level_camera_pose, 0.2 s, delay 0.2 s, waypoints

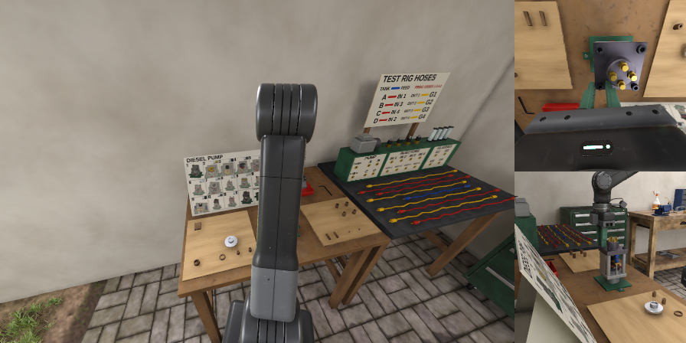R 144 540 599, 0 100 0, -95 0 -32, 19. Base. Camera 700, 0 55 84, 100 0 0
R536635400500600500405500468019 B500500500

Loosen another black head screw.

R536635400500600500406500466000
